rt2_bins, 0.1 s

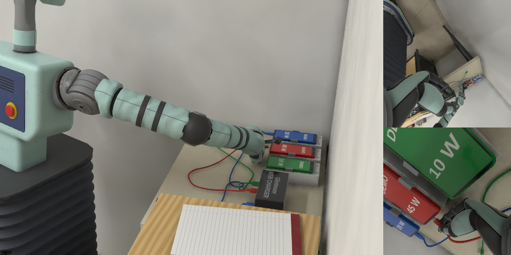R 611 -483 46, 95 31 -5, -8 9 -99, 1, tips 12 32 105, 18 45 106, 5 46 106. L 390 70 194, 48 -82 31, 9 39 92, 22, tips 13 -22 104, 17 -56 106, 4 -57 105. Base. Camera -952 -1347 955, 72 54 -43, 61 -80 2

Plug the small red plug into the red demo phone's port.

0 128 128 128 128 128 128 255 128 128 128 128 128 128 128 128 128 128 128 128 128 128 128 185 128 128 128 128 128 128 128 128 128 128 128 128
